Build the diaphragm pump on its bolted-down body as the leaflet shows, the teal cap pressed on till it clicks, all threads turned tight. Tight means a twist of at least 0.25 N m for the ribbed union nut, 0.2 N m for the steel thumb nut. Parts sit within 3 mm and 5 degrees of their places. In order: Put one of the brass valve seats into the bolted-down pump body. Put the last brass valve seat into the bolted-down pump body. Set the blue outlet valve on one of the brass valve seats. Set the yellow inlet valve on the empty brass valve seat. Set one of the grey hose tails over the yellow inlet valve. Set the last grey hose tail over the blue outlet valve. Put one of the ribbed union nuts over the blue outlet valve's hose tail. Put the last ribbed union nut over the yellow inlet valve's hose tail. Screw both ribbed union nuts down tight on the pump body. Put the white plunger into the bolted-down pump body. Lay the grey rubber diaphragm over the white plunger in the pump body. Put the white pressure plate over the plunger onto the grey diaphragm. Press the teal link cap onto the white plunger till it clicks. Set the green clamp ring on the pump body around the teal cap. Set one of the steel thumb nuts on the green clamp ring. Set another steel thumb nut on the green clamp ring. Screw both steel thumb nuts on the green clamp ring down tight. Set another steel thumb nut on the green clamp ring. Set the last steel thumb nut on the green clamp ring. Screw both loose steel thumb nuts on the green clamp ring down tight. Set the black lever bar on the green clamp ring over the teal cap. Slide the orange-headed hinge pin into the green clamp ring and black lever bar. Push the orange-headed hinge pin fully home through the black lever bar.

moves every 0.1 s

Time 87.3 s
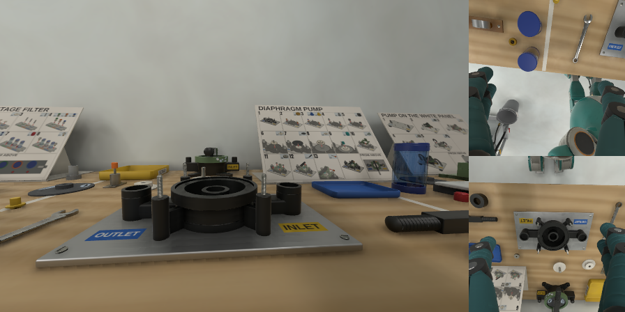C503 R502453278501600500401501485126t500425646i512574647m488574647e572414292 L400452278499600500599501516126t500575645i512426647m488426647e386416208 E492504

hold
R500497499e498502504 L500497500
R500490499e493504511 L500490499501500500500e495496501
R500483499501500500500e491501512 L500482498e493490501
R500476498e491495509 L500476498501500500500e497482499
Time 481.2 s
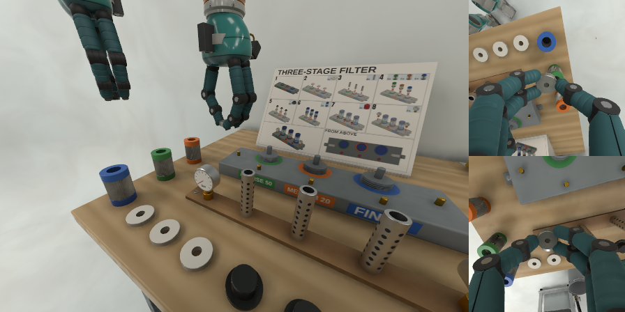C525 R497511321500600500576500435016t500482645i512516647m488514646e563451287 L451500319500600500433500574016t500518645i512485646m488486646e395442269 E500525

R526477462500494500500m500494498 L554500498
R527484459500494500500 L553500499
R526486460499495500500t500508497 L550500499500499500500
R523488466499496500500 L543500499
R518491473499497500500 L534499499e528496509
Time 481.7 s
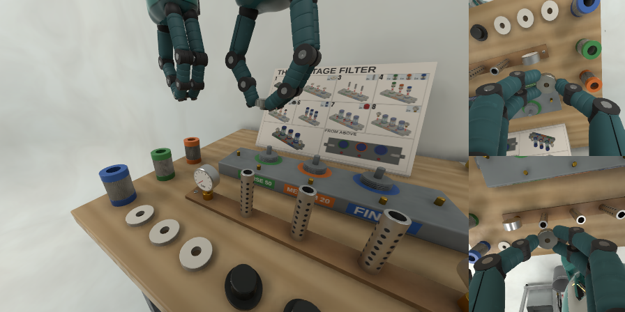C525 R511501300500600500582500443016t500482645i512516647m488514646e583444282 L478500319500600500432500574016t500518645i512485646m488486646e415441279 E500525

R511495482499498500500 L521500499
L508500500
hold
hold
R500500500
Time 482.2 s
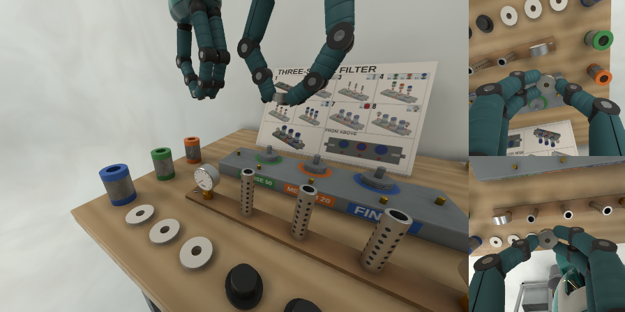C525 R514500295500600500583500444016t500482645i512516647m488514646e587443280 L484500319500600500432500574016t500518645i512485646m488486646e420440281 E500525

hold
B499498499
B498495498
B498493496
B497491495
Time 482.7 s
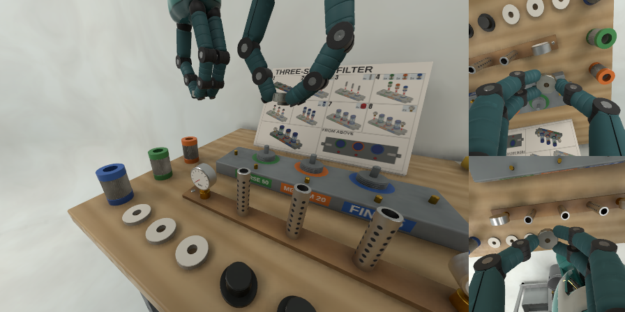C525 R514500295500600499583500444016t500482645i512516647m488514646e587443280 L484500319500600500432500574016t500518645i512485646m488486646e420440281 E500525

R501500500 B496489494
B495487494
B495484493
B494482491
B493481490
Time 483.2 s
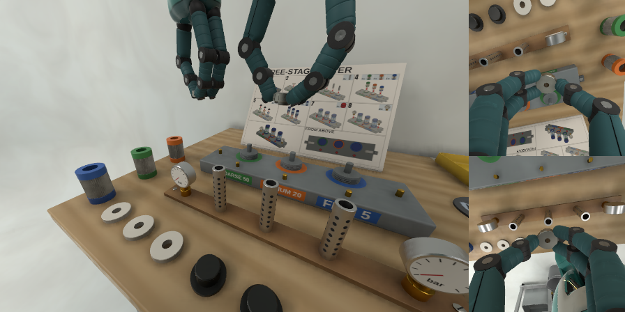C525 R514500295500600499583500444016t500482645i512516647m488514646e587443280 L484500319500600500432500574016t500518645i512485646m488486646e420440281 E500525

B493479489
B492477489
B491475488
B490474487
B490472486
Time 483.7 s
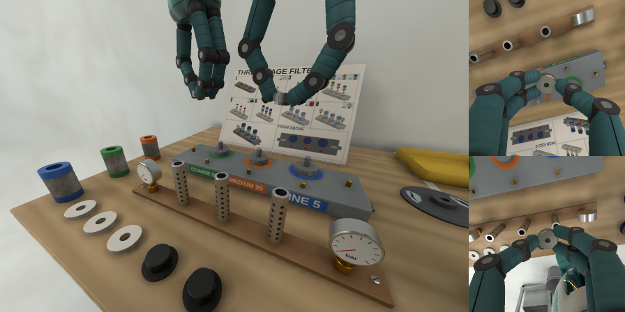C525 R514500295500600499583500444016t500482645i512516647m488514646e587443280 L484500319500600500432500574016t500518645i512485646m488486646e420440281 E500525

B490471485
B489469484
B488467484
B488466483
B488465482
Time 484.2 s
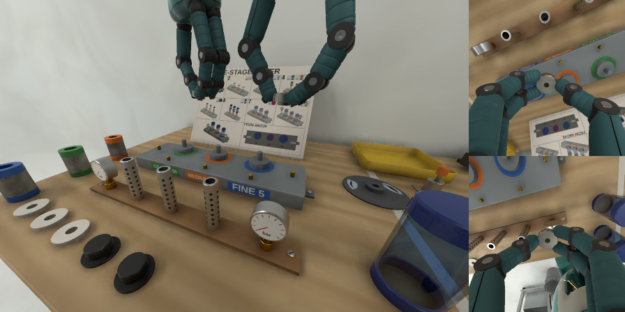C525 R514500295500600499583500444016t500482645i512516647m488514646e587443280 L484500319500600500432500574016t500518645i512485646m488486646e420440281 E500525

B487464482
B486463482
B486463481
B486462481
B486461481
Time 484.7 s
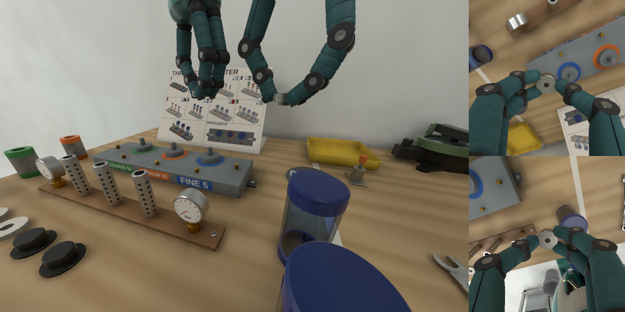C525 R514500295500600499583500444016t500482645i512516647m488514646e587443280 L484500319500600500432500574016t500518645i512485646m488486646e420440281 E500525

B486461480
B486461480
B486461480
B486461480
B486461480
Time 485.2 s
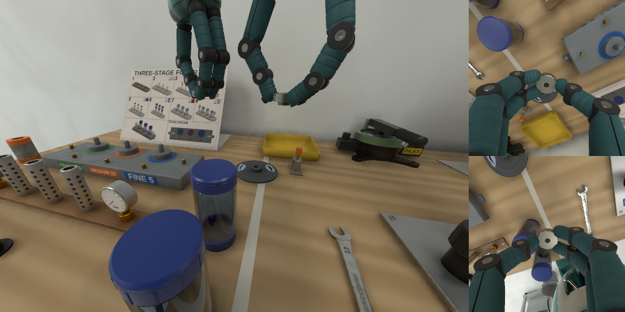C525 R514500295500600499583500444016t500482645i512516647m488514646e587443280 L484500319500600500432500574016t500518645i512485646m488486646e420440281 E500525

B486461481
B486461481
B486461480
B486462481
B486462481
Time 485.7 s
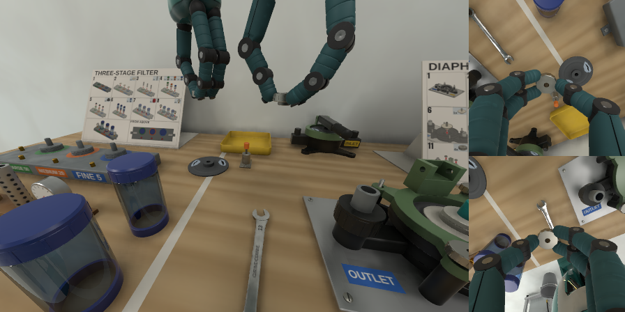C525 R514500295500600499583500444016t500482645i512516647m488514646e589443279 L484500319500600500432500574016t500518645i512485646m488486646e422440280 E500525

B487463482
B487465482
B488466483
B488467483
B488468484
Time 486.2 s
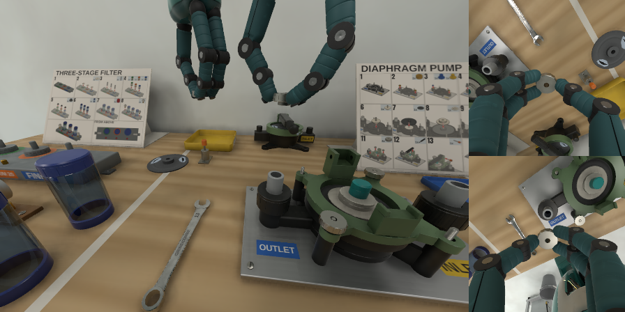C525 R514500295500600499583500444016t500482645i512516647m488514646e587443280 L484500319500600500432500574016t500518645i512485646m488486646e420440281 E500525

B489469485
B490470485
B490472486
B491474487
B491476488
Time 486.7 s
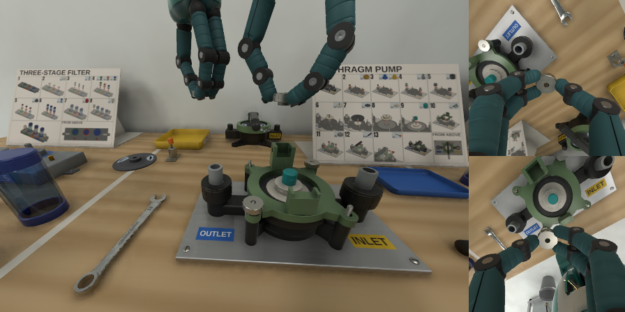C525 R514500295500600499583500444016t500482645i512516647m488514646e586443280 L484500319500600500432500574016t500518645i512485646m488486646e419440281 E500525

B492478488
B493479489
B494481491
B494483492
B494485493
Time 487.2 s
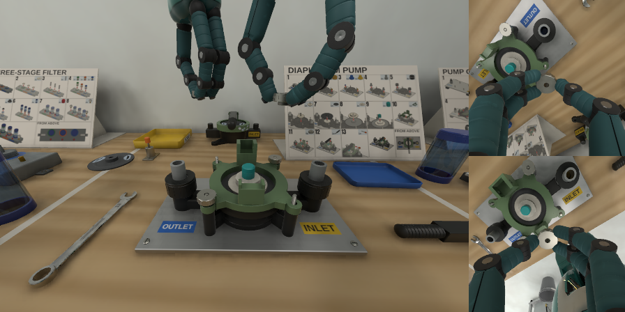C525 R514500295500600499583500444016t500482645i512516647m488514646e586443280 L484500319500600500432500574016t500518645i512485646m488486646e419440281 E500525

B495487494
B496490495
B497492495
B498494496
B499496498
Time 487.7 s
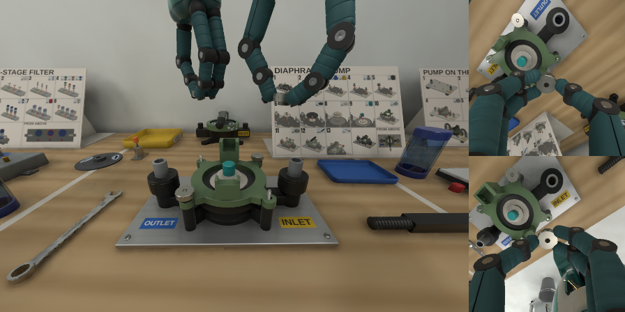C525 R514500295500600499583500444016t500482645i512516647m488514646e587443280 L484500319500600500432500574016t500518645i512485646m488486646e420440281 E500525

hold
hold
hold
R497517498 L495517505
R495536495500499499500 L491534510
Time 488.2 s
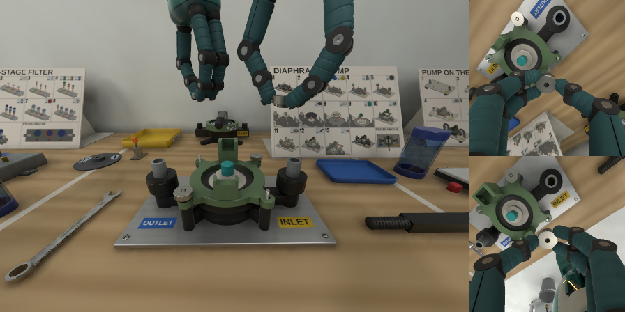C525 R514503295500600500583500444016t500482645i512516647m488514646e586445281 L483502319500600501432500574016t500518645i512485646m488486646e419442281 E500525

R494547495500498499500 L489545513500499501500
R493547496 L489546513
R496540496500499500500t500508497m500495499 L492540508
R499529497 L497529503
R500515499 L500514501
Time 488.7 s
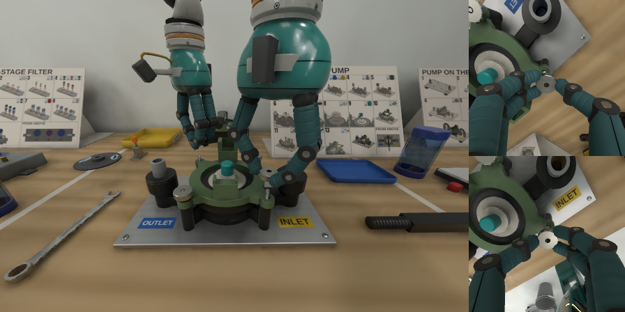C525 R511525293501600499584499446016t500482645i512516647m488515647e584457284 L478524324499600500432499573016t500518645i512485646m488486646e418453283 E500525

R500505500 L500505500
hold
hold
hold
R500501500 L501501499500499500500
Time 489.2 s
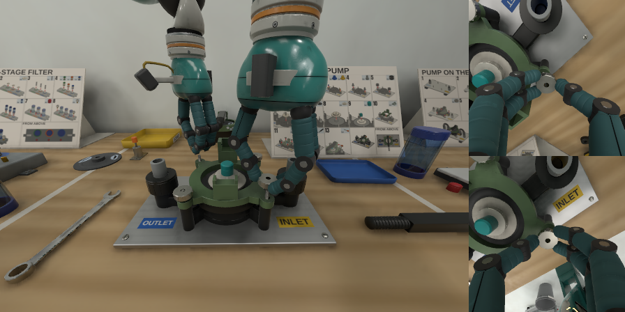C525 R511526293501600499584499447016t500482645i512516647m488515647e583457284 L478526324499600501432499573016t500518645i512485646m488486646e418454283 E500525

R500503500 L501503499i500505499
R500505500 L502505499499500500500
R501505501499500500500 L501505499
R501504501 L501504499
R500504500 L500504500
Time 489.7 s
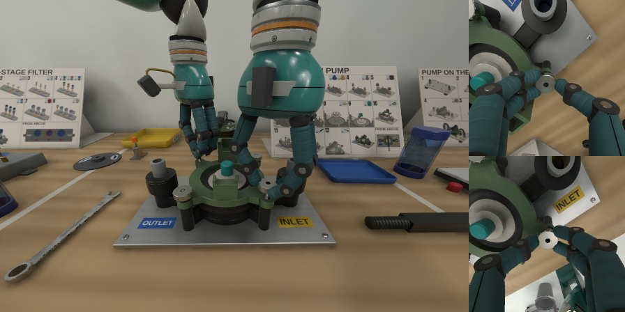C525 R511529293501600498585498447016t500482645i512516647m488515647e583459284 L479528324499600500431499573016t500518645i512484647m488486646e419455284 E500525

R500505499 L500505500
R500505500 L500505500
R500504500 L500505500
R500504500 L500505500
R500505500 L500505499
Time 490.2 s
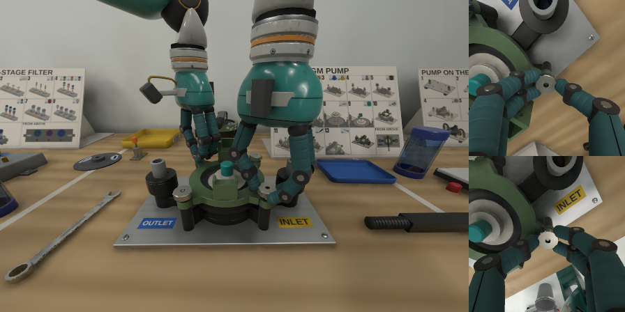C525 R511531293501600499584499447016t500483645i512516647m488514647e583460285 L479530324499600500431499573016t500518645i512484647m488486646e419456284 E500525

R500499500 L500500500
L500499500
R500500500
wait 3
Li500507498
R500502500 L500500499
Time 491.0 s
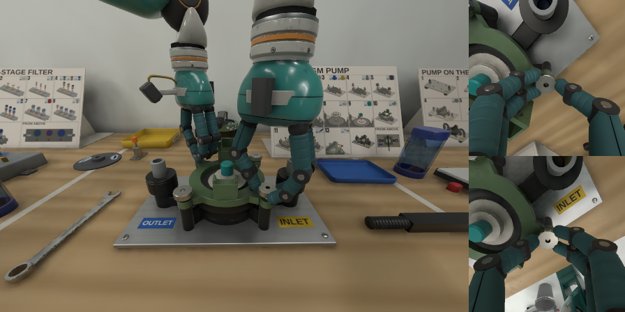C525 R511530293501600498584498447016t500482645i512516647m488514647e583460285 L479530324499600500431499573016t500518645i512484647m488486646e419456284 E500525

R500504499
R500500500 L500500500
hold
hold
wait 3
R500500500500502500500m500494498 L500500500500502500500m500505498
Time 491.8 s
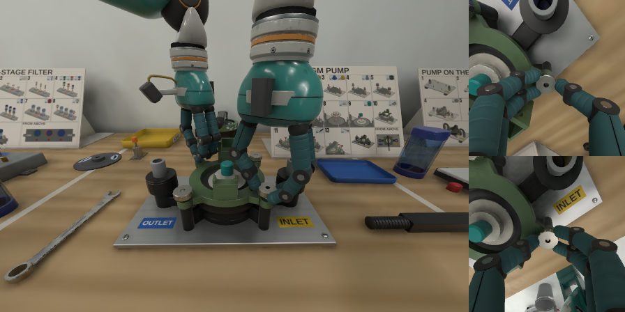C525 R511530293501600498584498447016t500483645i512516647m488514647e583460285 L479530324499600500431499573016t500518645i512485647m488486646e419456284 E500525

R501501500501512500500t500503499i500496499m500497499 L500501500500512499500t500496499i500503499m500502499
R501502500502524501500t500501500i500499500m500499500 L499501501500524499500t500499500i500501500m500501500
R501502500501539501500t500501500i500499500m500499500 L499501501501539499500t500499500i500501500m500501500
R501502501500551501500t500501500i500499500m500499500 L500501501501551499500t500499500i500501500m500501500
R501501501499557500500i500499500m500499500 L500501501501556500500t500499500
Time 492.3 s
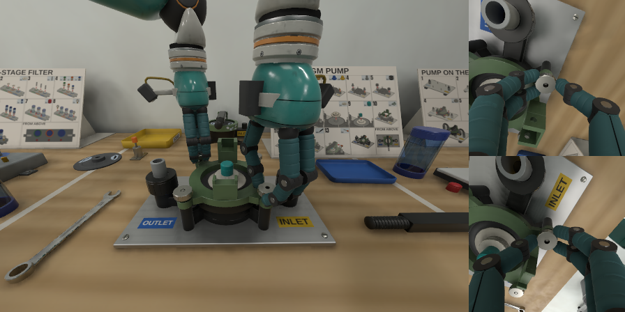C525 R512531293500600500542500409017t500481646i512516647m488515647e584460284 L479530324500600500482500598018t500518646i512483647m488485647e418458284 E500525

R501501500499557500500i500499500m500499500e500497500 L500501501501557500500
R501501500500557500500 L500501500501558500500
R500500500500555501500t500499499i500504500m500503500 L500501501501555500500t500503499i500498499m500498499
R500500500499545501500t500497499i500507500m500505499 L500501501501544500500t500506499i500496499m500496499
R501500500499529500500t500496499i500508500m500506499 L500501501500528500500t500506499i500496499m500495499
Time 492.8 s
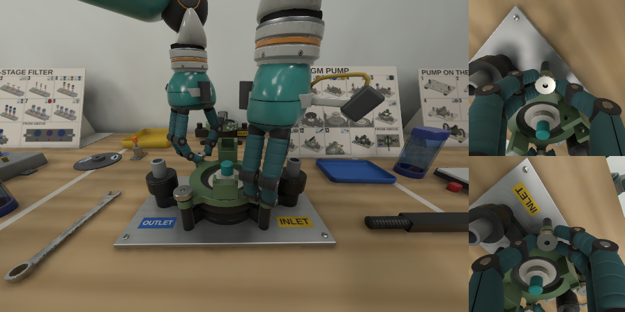C525 R512531293500600500446500416022t500479645i512518647m488517647e584460284 L479530324500600500573500568021t500521645i512482647m488483646e418460284 E500525

R500500500500504500500t500497499i500504500m500503499 L500500501500504500500t500502500m500496500
R499500500500480500500t500499500m500504500 L500500500500481500500t500499500m500497500
R499500501500461500500t500501501m500502500e499498500 L500500500500462500500m500499500e501494500
R499500501501449500500t500501501i500499500m500501500 L500500500500449500500
R499500500501444500500 L499500500499444500500
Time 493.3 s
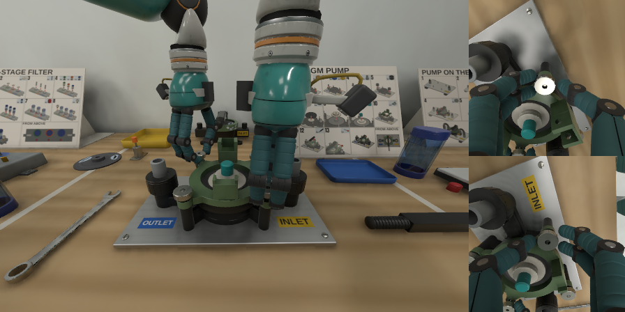C525 R512531293500600500476500403028t500477645i512522647m488522647e584460284 L479530324500600500548500588027t500522645i512479646m488479646e418459284 E500525

R500500499501443499500 L499500500499443500500
R499500500501442499500 L499500501499442500500m500500501
R499500500500445499500t500504500i500495500m500496500 L499500500499445500500t500497501i500503501m500503501
R500501500500456500500t500505500i500494500m500495500 L499500500499456501500i500504500
R500500500500472500500t500505500m500495500 L500500500500472501500t500496500i500505500m500505500
